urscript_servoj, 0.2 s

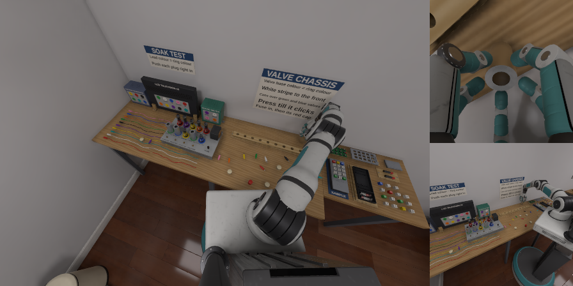R joints 42 79 38 0 63 -22, 610 -488 79, 0 0 -100, 94 -34 0, 45, tips 0 -31 147, 30 -10 147, 18 25 147, -18 25 146, -29 -9 146. Torso joints 779. Base. Camera 14 182 913, 55 -1 -84, -2 -100 0
servoj([0.7274, 1.3752, 0.6569, 0.0056, 1.1079, -0.3823])
rq_move(182)
set_thumb([0.000, -0.031, 0.147])
set_index([0.030, -0.010, 0.147])
set_middle([0.018, 0.025, 0.147])
set_ring([-0.018, 0.025, 0.146])
set_little([-0.029, -0.009, 0.146])
set_torso([0.779])
set_base([0.000, 0.000, 0.0000])

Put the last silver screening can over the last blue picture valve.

servoj([0.7273, 1.3776, 0.6626, 0.0055, 1.0976, -0.3821])
set_index([0.030, -0.009, 0.147])
set_middle([0.018, 0.024, 0.146])
set_little([-0.029, -0.009, 0.147])
set_base([0.000, 0.000, -0.0003])
